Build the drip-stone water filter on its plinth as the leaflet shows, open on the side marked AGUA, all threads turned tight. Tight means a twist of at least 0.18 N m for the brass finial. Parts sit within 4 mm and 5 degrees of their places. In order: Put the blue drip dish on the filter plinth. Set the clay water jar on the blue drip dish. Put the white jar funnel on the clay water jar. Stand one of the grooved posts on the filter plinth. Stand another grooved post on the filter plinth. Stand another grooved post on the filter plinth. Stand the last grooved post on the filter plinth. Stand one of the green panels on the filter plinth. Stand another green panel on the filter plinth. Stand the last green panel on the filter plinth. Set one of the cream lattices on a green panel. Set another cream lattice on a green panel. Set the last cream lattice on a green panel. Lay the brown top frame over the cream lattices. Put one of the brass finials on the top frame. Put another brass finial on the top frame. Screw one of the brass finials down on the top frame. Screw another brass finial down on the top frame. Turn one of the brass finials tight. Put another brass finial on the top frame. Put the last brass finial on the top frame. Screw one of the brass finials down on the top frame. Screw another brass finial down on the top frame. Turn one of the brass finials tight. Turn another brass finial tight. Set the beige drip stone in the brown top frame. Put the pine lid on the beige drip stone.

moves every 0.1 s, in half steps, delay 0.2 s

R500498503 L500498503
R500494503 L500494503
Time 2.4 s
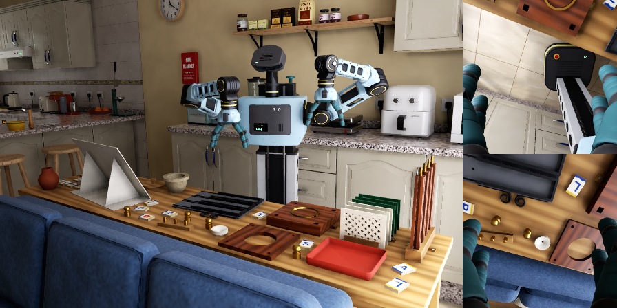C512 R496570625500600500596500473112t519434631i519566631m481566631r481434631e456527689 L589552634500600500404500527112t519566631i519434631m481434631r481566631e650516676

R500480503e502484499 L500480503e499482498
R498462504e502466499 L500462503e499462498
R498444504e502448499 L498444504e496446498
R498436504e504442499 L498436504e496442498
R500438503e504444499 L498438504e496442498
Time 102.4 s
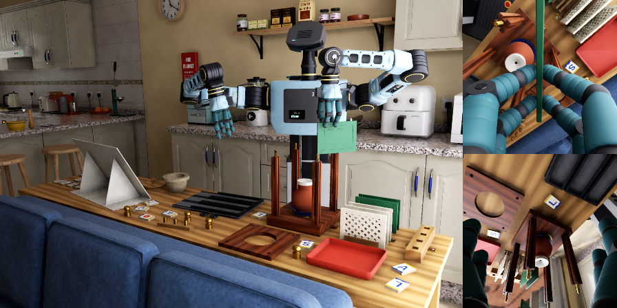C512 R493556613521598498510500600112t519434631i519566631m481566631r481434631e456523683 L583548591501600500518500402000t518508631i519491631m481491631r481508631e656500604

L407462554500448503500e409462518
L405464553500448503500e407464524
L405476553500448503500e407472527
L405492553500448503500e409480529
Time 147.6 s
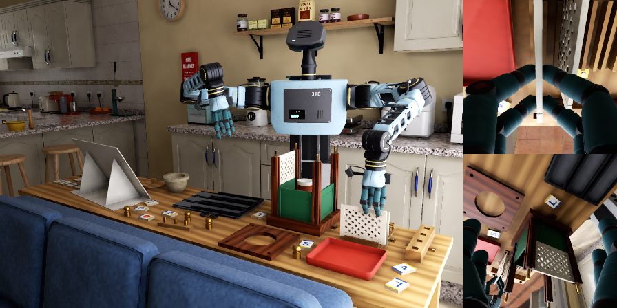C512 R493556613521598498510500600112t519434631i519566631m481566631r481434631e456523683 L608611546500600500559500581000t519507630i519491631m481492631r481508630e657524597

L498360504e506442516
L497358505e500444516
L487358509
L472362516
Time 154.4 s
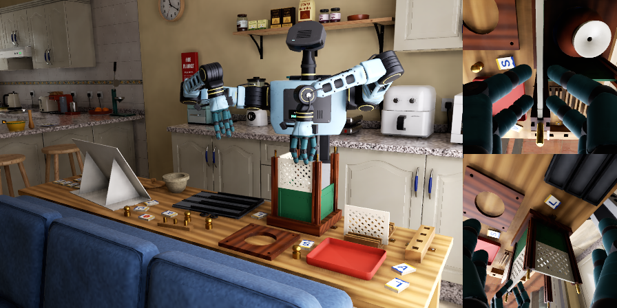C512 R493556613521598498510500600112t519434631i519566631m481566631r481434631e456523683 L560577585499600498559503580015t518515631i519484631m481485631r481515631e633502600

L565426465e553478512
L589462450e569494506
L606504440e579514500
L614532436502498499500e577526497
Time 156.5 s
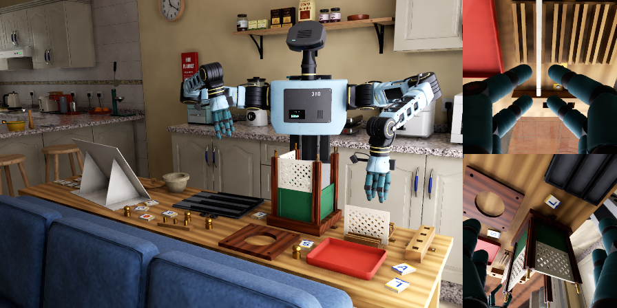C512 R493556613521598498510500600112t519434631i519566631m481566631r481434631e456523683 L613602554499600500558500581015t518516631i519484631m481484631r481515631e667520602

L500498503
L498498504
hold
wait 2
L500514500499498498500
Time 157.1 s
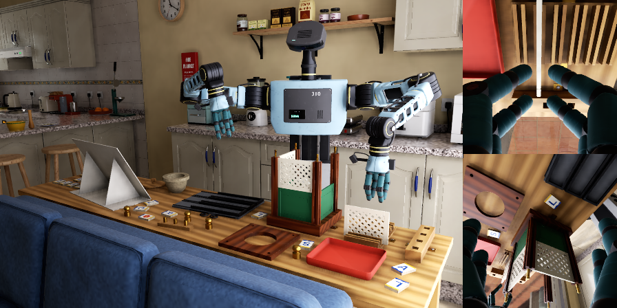C512 R493556613521598498510500600112t519434631i519566631m481566631r481434631e456523683 L613602554499600500558500581015t518516631i519484631m481484631r481515631e667520602

L500530500
L502544499
L503550500
L501550502
L503544503500500500500t500495500i500504500m500505500r500496500
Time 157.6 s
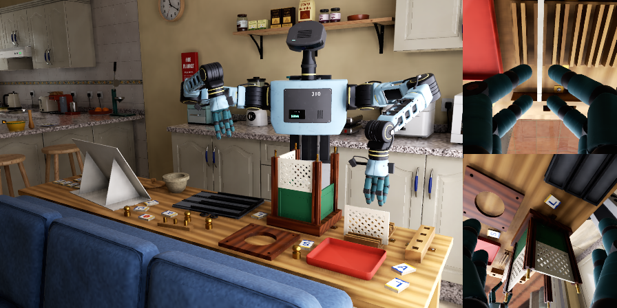C512 R493556613521598498510500600112t519434631i519566631m481566631r481434631e456523683 L613606554500600500557500582015t518516631i519484631m481484631r481515631e666522601

L501530502
Lt500495500i500504500m500505500
Lt500495500i500504500m500505500r500496500
Lt500495500i500504500m500505500r500496500
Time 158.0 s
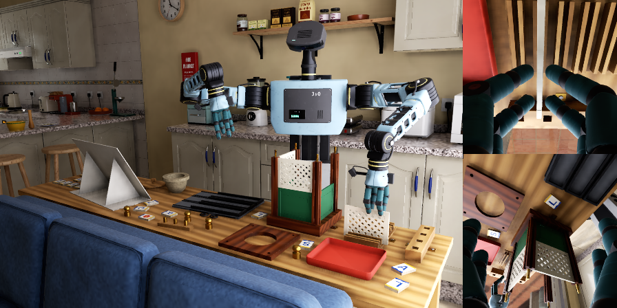C512 R493556613521598498510500600112t519434631i519566631m481566631r481434631e456523683 L613614553500600500557500582009t518512631i519487631m481488631r481513631e665526600

Lt500499500i500504501m500501500
Lt500501499i500499500
Lt500494497i500507496m500509496r500494497
Lt500488495i500514493m500516492r500487494
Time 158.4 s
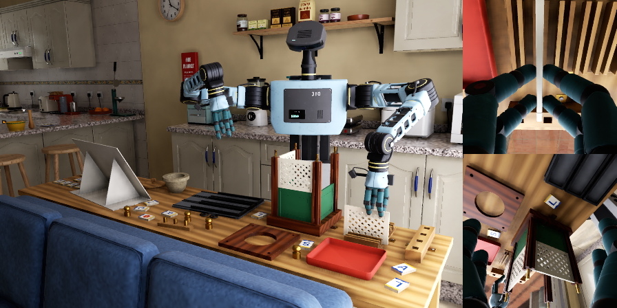C512 R493556613521598498510500600112t519434631i519566631m481566631r481434631e456523683 L613614553500600500557500582004t518510632i519490632m481490632r481510631e665526600

L500488503t500485494i500519490m500521489r500482491
L501466504t500487494
L501438504500508500500
L498414504500524500500r500484492
L492402509501540502500
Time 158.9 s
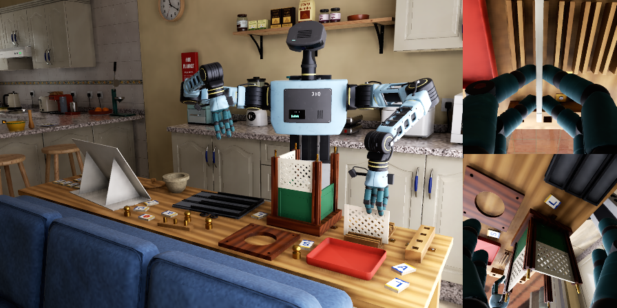C512 R493556613521598498510500600112t519434631i519566631m481566631r481434631e456523683 L613613554500600500558500582000t518508631i519491631m481491631r481508630e665525600

L489396515502548499500
L481396521502552499500e504460510
L474398528502552499500e501460510
L468402533502554499500e494458508
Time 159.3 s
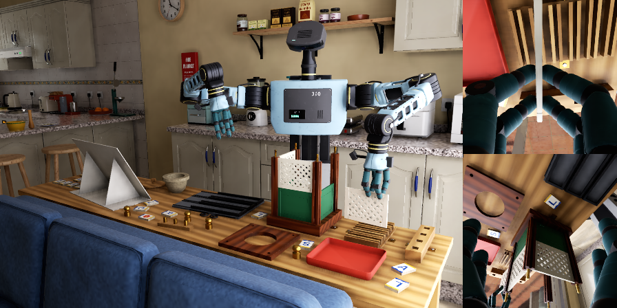C512 R493556613521598498510500600112t519434631i519566631m481566631r481434631e456523683 L612598555500600500571501570000t518507631i519491631m481491631r481508630e668520602

L463406540502554499500
L459408544500554500500
L454412548500554500500
L452414549502554499500
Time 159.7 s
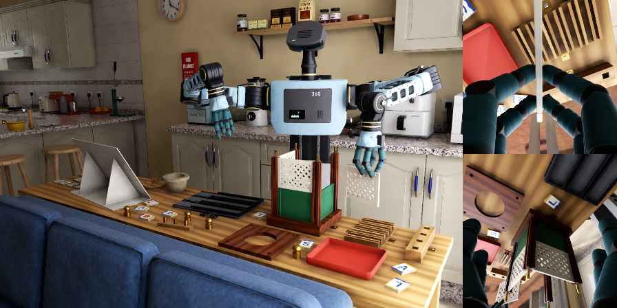C512 R493556613521598498510500600112t519434631i519566631m481566631r481434631e456523683 L608583559500600500587500549000t518507631i519491631m481492631r481508630e668513604

L451416550502554499500
L451416553503554500500
L451418553503554500500e470464502
L451418553501552502500
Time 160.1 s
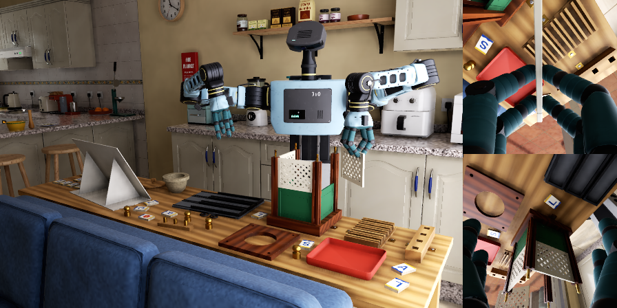C512 R493556613521598498510500600112t519434631i519566631m481566631r481434631e456523683 L599567567500600499599500516000t518507631i519491631m481492631r481508630e666508604

L451418550500552500500
L449418552500552500500
L451420553500554500500
L449430554500552500500
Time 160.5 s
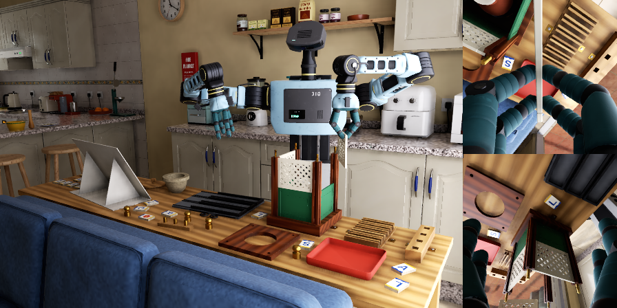C512 R493556613521598498510500600112t519434631i519566631m481566631r481434631e456523683 L590553575500600500599500485000t518507631i519491631m481492631r481508630e661502605

L449448554501548502500e454474502
L455478546501542502500
L471514533503534500500
L487530519500524500500
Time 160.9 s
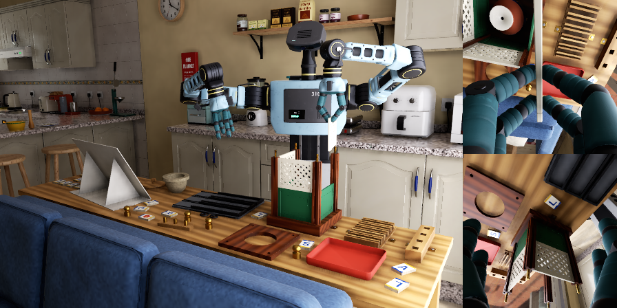C512 R493556613521598498510500600112t519434631i519566631m481566631r481434631e456523683 L581541584500600499590500456000t518507631i519491631m481492631r481508630e654498605

L497526508
hold
hold
hold
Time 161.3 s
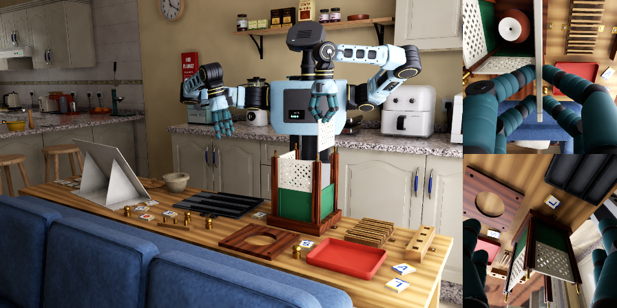C512 R493556613521598498510500600112t519434631i519566631m481566631r481434631e456523683 L577543588500600500582500443000t518507631i519491631m481492631r481508630e651498604

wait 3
L504500502
L506500500
Lt500489495i500519490r500483491
hold
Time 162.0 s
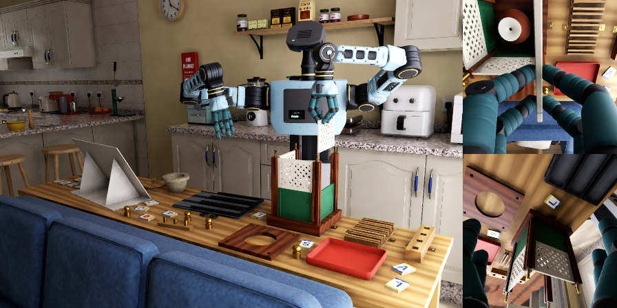C512 R493556613521598498510500600112t519434631i519566631m481566631r481434631e456523683 L577544588500600500582500442000t518507631i519491631m481492631r481508630e652498604

hold
hold
L501506502501502502500
L501516502503506503500
L503528500
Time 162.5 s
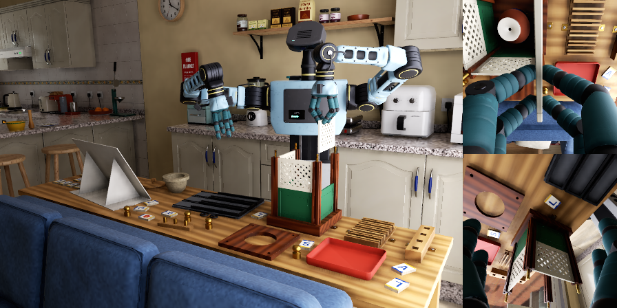C512 R493556613521598498510500600112t519434631i519566631m481566631r481434631e456523683 L577544588500600500582500442000t518507631i519491631m481492631r481508630e652498604

L503534500
L504532502
L503526503
L503520503
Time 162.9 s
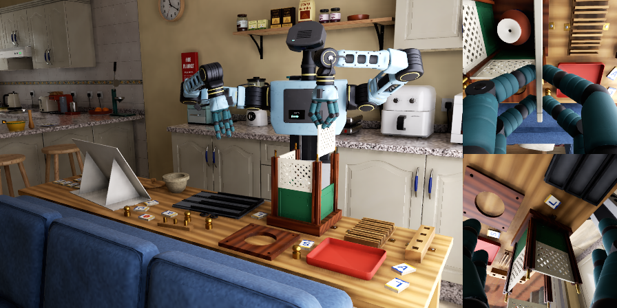C512 R493556613521598498510500600112t519434631i519566631m481566631r481434631e456523683 L577549588499600501580501440000t518507631i519491631m481492631r481508630e653500603

L501518502
hold
hold
hold
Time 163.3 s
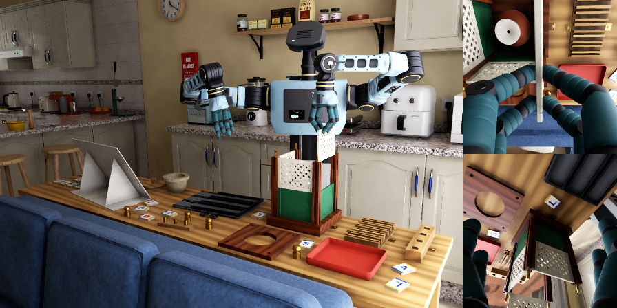C512 R493556613521598498510500600112t519434631i519566631m481566631r481434631e456523683 L577552588499600501580501440000t518507631i519491631m481492631r481508630e653502602

L503500503
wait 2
L504522502e502504499
L504548502501500502500e503512495
L503580500
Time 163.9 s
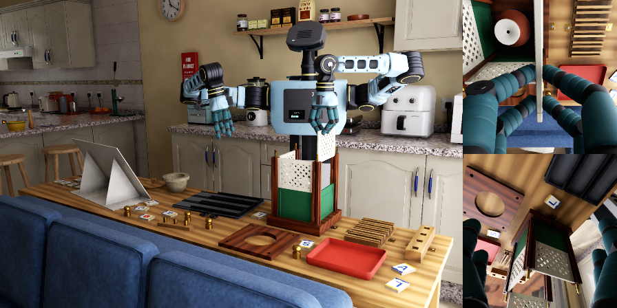C512 R493556613521598498510500600112t519434631i519566631m481566631r481434631e456523683 L577554588499600501580501440000t518507631i519491631m481492631r481508630e653503602

L503600500
L504604502500500503500
L504594502
L503570503500500503500
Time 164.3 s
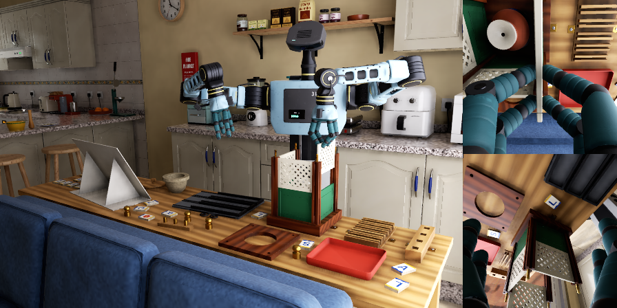C512 R493556613521598498510500600112t519434631i519566631m481566631r481434631e456523683 L577567587499600502580502440000t518507631i519491631m481492631r481508630e653506600

L503548503e498516494
L503526503
hold
hold
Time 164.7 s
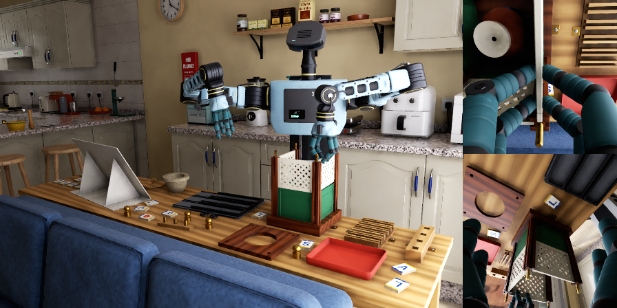C512 R493556613521598498510500600112t519434631i519566631m481566631r481434631e456523683 L577579588498600502580503440000t518507631i519491631m481492631r481508630e654512599

hold
R507522486500490503500t500512500i500488500m500488500r500512500 Lt500494498i500510496m500510496r500491496
R512548471501478504500 L501498502t500499500i500500499m500501500r500500499
R516578454501466507500t500510499i500490499m500490499r500511499 Lt500502500i500498500m500498500r500502500
R520596443499458508500t500510499i500490499m500490499r500510499 L503496500t500504500i500496500m500496500r500504500
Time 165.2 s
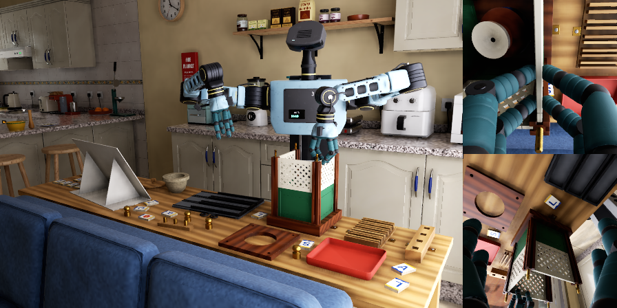C512 R493557612520598498509500600110t519437632i519563632m481564632r481436632e456523683 L577580588497600501580503440001t518508631i519491631m481491631r481508630e654512598

R521606439498454510500t500511500i500489500m500489500r500511500 L503494500t500507500i500495500m500494499r500506500
R522608436496450511500t500512500i500488500m500488500r500512500e522518425 L503490503
R522610436495450510500t500506500i500488500m500488500r500512500e527522424 L503480503i500498500m500497500r500503501
R522610436494450511500t500505500i500496500m500496500r500505500e531522426 L503468503
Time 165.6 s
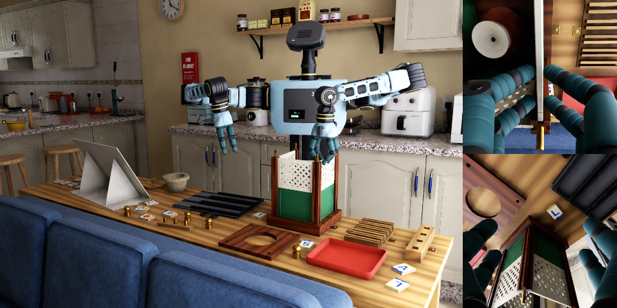C512 R495572604517599503487499599080t519453631i519549631m481549631r481451631e458526673 L577579587497600501580503440009t518512631i519487631m481487631r481513630e654512599

R523610438492450509500t500504500i500495500m500496500r500505500 L503460500
R522610436492450509500i500496500m500496500r500505500 L501460502
R522610436492450509500t500509499i500485498m500485498r500515498 L501472502
R522610436492452509500t500503500i500496500m500496500r500505500
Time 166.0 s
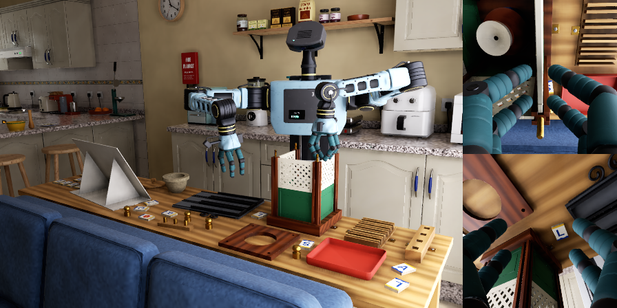C512 R499590593510599506459499591063t519461631i519540631m481540631r481461631e463529660 L578575588497600501580503440015t518516631i519484631m481484631r481516631e654510599

R523610438489452509500t500499500i500502500m500502500r500497500
R521608439489452509500
R518596445490456506500i500504500
R516578454491462505500t500499500
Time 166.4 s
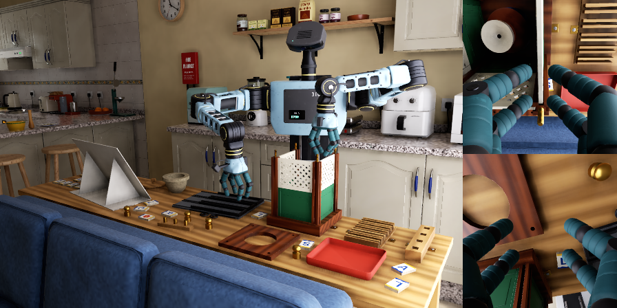C512 R502609582504600505435499576051t519466631i519533631m481534631r481468631e471536648 L577571588497600501580503440015t518516631i519484631m481484631r481516631e654509600

R511550472493476504500
R507524486
hold
hold
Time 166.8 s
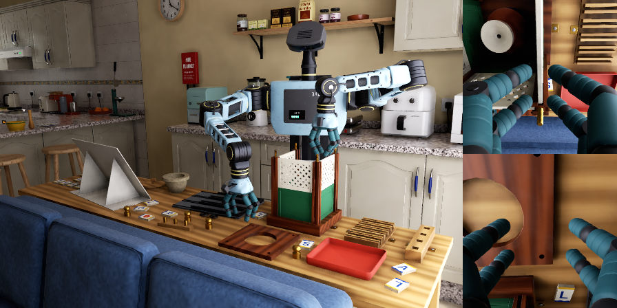C512 R505622574501600502421500561057t519464631i519536631m481537631r481464631e479543641 L578571587497600501580503440015t518516631i519484631m481484631r481516631e654509600

hold
hold
hold
hold
L500498503
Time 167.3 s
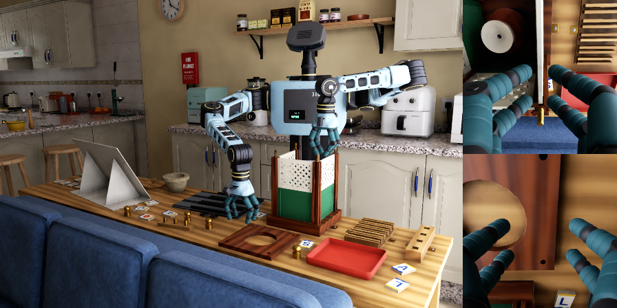C512 R505624573500600500419500558057t519463631i519536631m481537631r481463631e480544641 L578572588497600501580503440015t518516631i519484631m481484631r481516631e654509600

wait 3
R498518501
R500536500
R500554500
R500562500
R498560501
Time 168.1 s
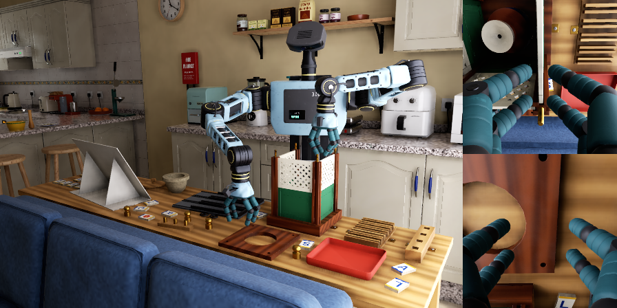C512 R505627573500600500419500558057t519463631i519536631m481537631r481463631e480545640 L577571588497600501580503440015t518516631i519484631m481484631r481516631e654509600

R500552503
R500534503
hold
hold
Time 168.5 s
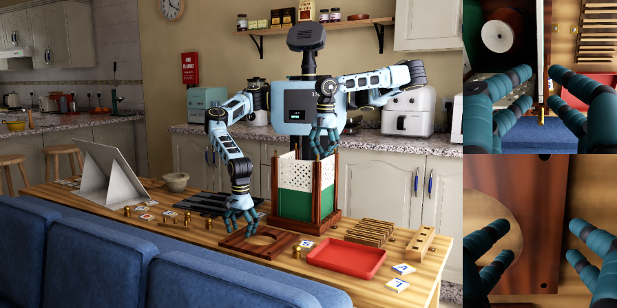C512 R505636572500600501419500558057t519463631i519537631m481537631r481463631e484550639 L577571588497600501580503440015t518516631i519484631m481484631r481516631e654509600

Rt500506500i500494500m500494500r500506500
Rt500512500i500488500m500488500r500512500
R501500502t500512500i500488500m500488500r500512500
Rt500502499i500495499m500495499r500504499
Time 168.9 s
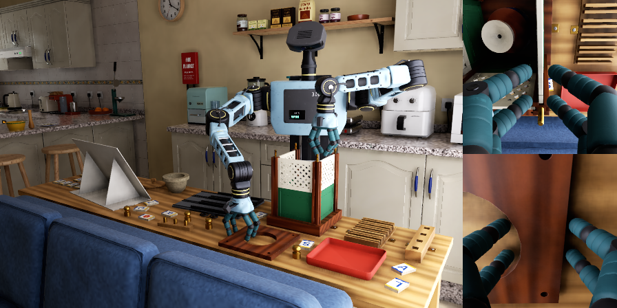C512 R505639572500600500419500558055t519465631i519536631m481536631r481464631e485551639 L577571588497600501580503440015t518516631i519484631m481484631r481516631e654509600

Rt500509497i500483495m500483495r500515496
Rt500520493i500467487m500467487r500530488
Rt500526490i500460481m500460481r500539481
Rr500538482
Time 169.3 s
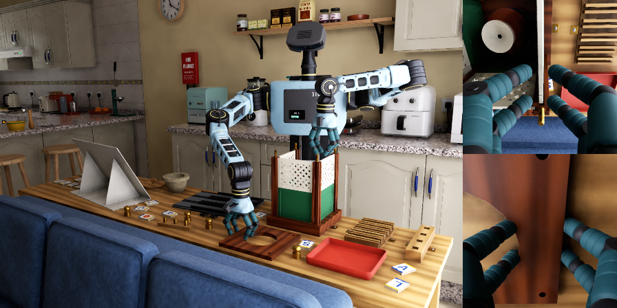C512 R505639572500600500419500558042t519472631i519529631m481530631r481472631e485551639 L577571588497600501580503440015t518516631i519484631m481484631r481516631e654509600

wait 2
R501468504500498500500 L506482500498474501500t500512500i500488500m500488500r500512500
R501436504 L513464500496446501500t500524500i500476500m500477500r500524500e512476511
R500398503498494501500 L526452493494420502500t500533500i500467500m500467500r500533500e524466519
R503370503497492500500 L541450489493404501500t500536499i500463499m500463499r500537499e534466524
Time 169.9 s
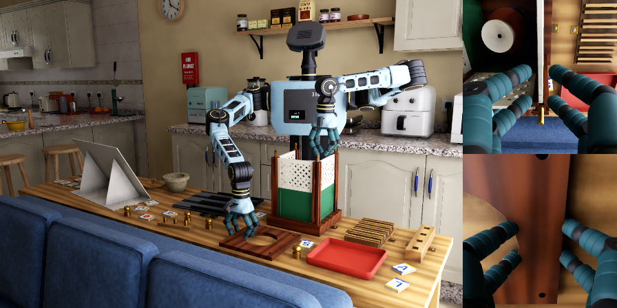C512 R505639572500600500419500558038t519473630i519527630m481528630r481474630e485551639 L577571587497600501582503442020t518518631i519482631m481482631r481518631e654509600

R503356503499492498500 L555460481493396501500t500526499i500470499m500470499r500530499e541474526
R501352502500492497500 L563470478492392499500t500515499i500481499e541480526
R501352502502490499500 L569480472493390498500e539484524
R501352502502490499500 L569486472492390497500t500502500e534488521
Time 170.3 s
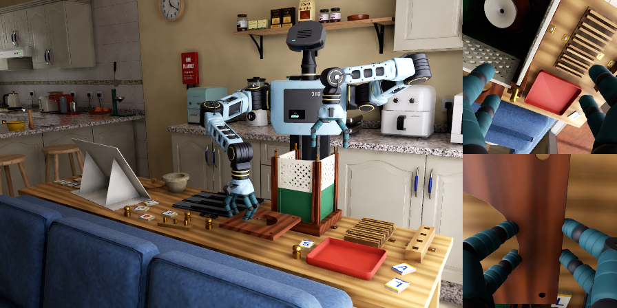C512 R505623572499600499417500556038t519473630i519527630m481527630r481474630e479542641 L582564586497600497598503482093t518556632i519447632m481447632r481553632e660503604

R501350502502490499500 L569492472493392495500m500499500e530490519
R503352503502490499500 L570496474492392494500e523492517
R508352506500490500500 L570498471493392492500e520494514
R518356511499490498500 L570500471495390491500e515494511
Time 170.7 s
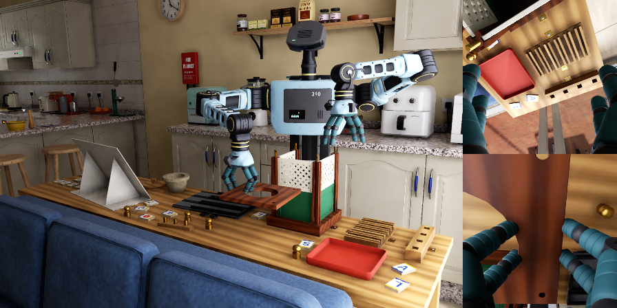C512 R505596572499600500414500551038t519473630i519527630m481527630r481474630e476531643 L595561580503600491586502551112t518566631i519434631m481434631r481566631e666501608

R539366524499490498500 L570500471496390493500e512498508
R563380536500490497500 L570500471498392491500e509498508
R588408550502490499500 L570500471499392490500e508500506
R606436562502490499500 L570500471499392490500e505500503
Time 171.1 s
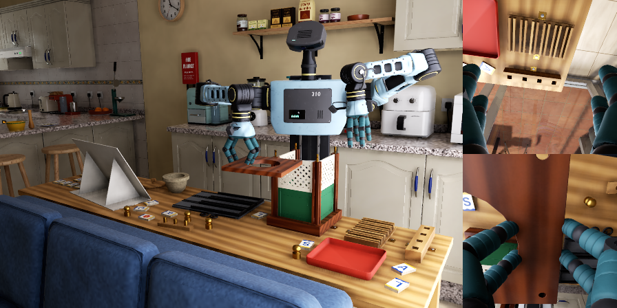C512 R507573574499600499411500546038t519473630i519527630m481527630r481474630e475522644 L606561575512599493539502592112t518566631i519434631m481434631r481566631e670500610

R618464570502490499500 L572500470501392489500e507502502
R624482573502490499500 L570500471502392490500e507504502
R627492573500490497500 L572500470503392492500e508508501
R627494573500490497500 L572500470503392492500e508510501
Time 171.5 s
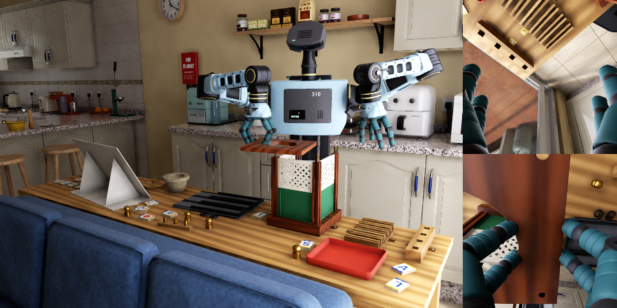C512 R523561583499600499409499541038t519473630i519527630m481527630r481474630e477516644 L618561570518598503477501597112t518566631i519434631m481434631r481566631e672500611

R628494575500490497500 L572500470505392493500e511518498
R628494575500490497500e552480468 L572500470506392495500e516526497
R628494575500490497500 L570500471507392496500e519530497
R626496576500490497500 L573500471507392496500e518524500
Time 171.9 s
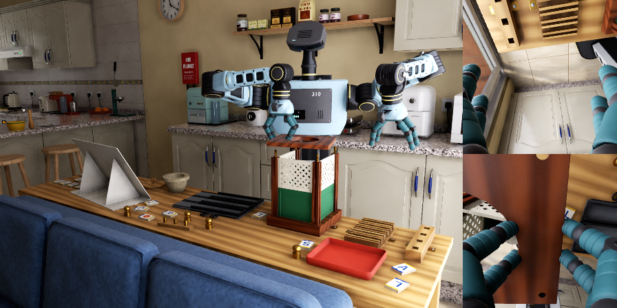C512 R544560594499600499406499535038t519473630i519527630m481527630r481473630e483514640 L630561565515597518424500565112t518566631i519434631m481434631r481566631e674502612

R626496576502490496500 L573500471509392498500e520526501
R622496574502490496500 L571500473507392499500e524532503
R607494566502490496500 L573500474507392499500e525530507
R587496555500492497500 L571500475507394502500
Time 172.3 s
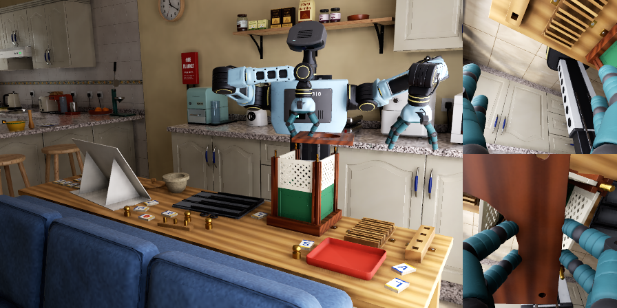C512 R565559606499600499405499530038t519473630i519527630m481527630r481474630e494510634 L642561560502596528400500507112t518566631i519434631m481434631r481566631e678507612

R555496537 L565500478507404502500
L552498481505418503500
L533498490503446500500
L515498495
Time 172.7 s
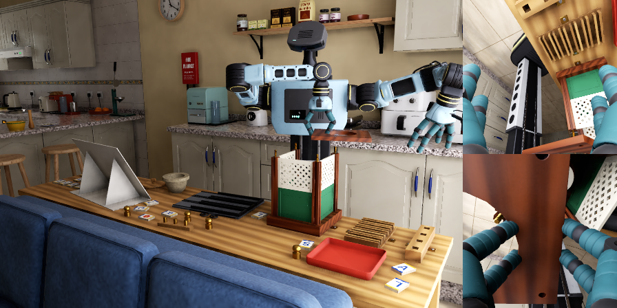C512 R581559616499600500403499526038t519473630i519527630m481527630r481474630e506508630 L654562555482594528415500448112t518566631i519434631m481434631r481566631e683512615

hold
hold
hold
hold
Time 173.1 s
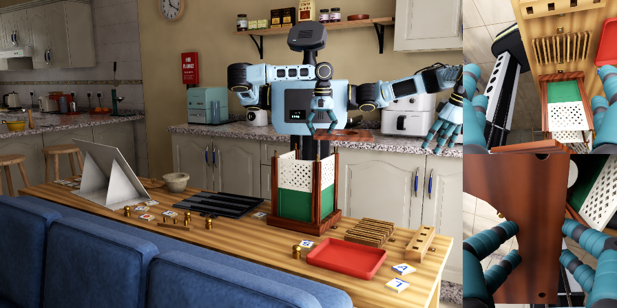C512 R582559616499600500403499525038t519473630i519527630m481527630r481474630e507508630 L659562553476594524430500429112t518566631i519434631m481434631r481566631e685513616

hold
L497496505
L494496505
hold
hold
